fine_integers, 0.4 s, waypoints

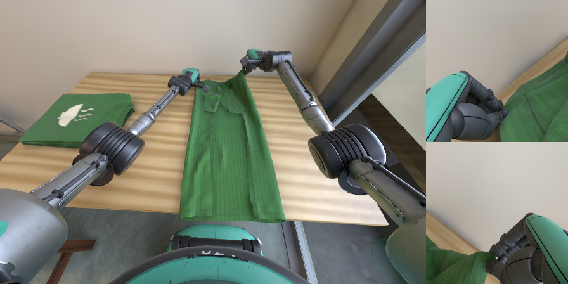R 804 -111 896, 42 18 -89, 88 16 45, 0, tips 15 38 124, 21 51 126, 3 50 126, -13 47 122, -28 49 109. L 814 124 814, 53 -4 -85, -84 14 -53, 0, tips 15 -51 121, 22 -53 126, 4 -46 125, -12 -47 122, -28 -49 109. Base. Head 3 46. Camera 149 4 1248, 57 4 -82, 5 -100 -1
80367,-11088,89617,18047,22228,6145,0,1452,3781,12436,2146,5083,12581,281,5049,12568,-1263,4712,12175,-2773,4891,10944,81426,12389,81419,-17577,20476,-5496,0,1452,-5109,12115,2183,-5319,12610,392,-4606,12481,-1234,-4717,12184,-2783,-4929,10907,0,0,0,507,7981

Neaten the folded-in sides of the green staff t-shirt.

79273,-10752,87871,18324,22512,5680,0,2130,8017,9927,1799,2438,11167,475,3809,11815,-1263,4706,12175,-2777,4885,10944,81470,12388,81181,-17647,20625,-5402,0,2045,-8155,10115,1897,-2911,11372,552,-3498,11791,-1234,-4711,12184,-2778,-4924,10907,30,5,1,501,7982
